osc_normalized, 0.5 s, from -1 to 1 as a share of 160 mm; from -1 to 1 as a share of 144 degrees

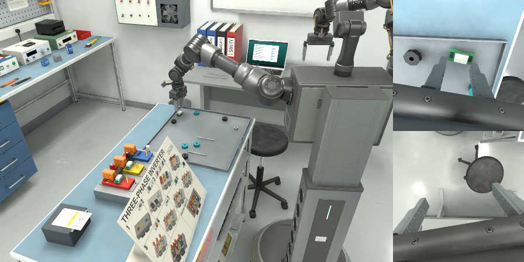R 453 -3 349, 0 0 -100, 0 100 0, 110. L 426 711 59, -1 0 -100, 90 -43 -1, 40. Base. Camera -1117 426 928, 83 10 -55, 10 -99 -3

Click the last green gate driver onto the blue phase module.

[0.000, 0.000, 0.000, 0.000, 0.000, 0.000, -1.00, 0.000, 0.000, 0.000, 0.000, 0.000, 0.000, 0.27, -0.001, 0.000, -0.001]
